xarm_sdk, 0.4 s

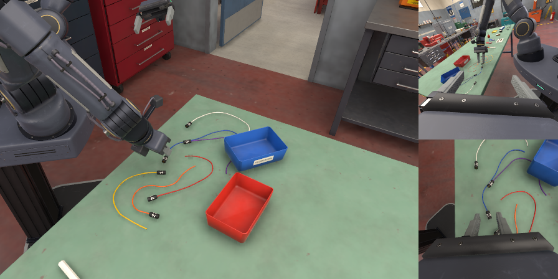R 381 -321 58, 37 40 -84, 74 -67 0, 36. L 408 93 247, -25 -93 -29, -88 34 -33, 110. Camera 360 -997 674, 17 73 -66, 98 -21 2
right.set_servo_cartesian([381.2, -320.9, 57.8, 179.8, -32.8, 47.8])
right.set_gripper_position(280)
left.set_servo_cartesian([407.7, 93.0, 247.5, -131.2, -64.1, -156.7])
left.set_gripper_position(850)

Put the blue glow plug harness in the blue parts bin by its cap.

right.set_servo_cartesian([388.2, -313.2, 22.4, 179.7, -33.2, 48.6])
left.set_servo_cartesian([408.2, 92.6, 247.4, -131.2, -64.1, -156.8])
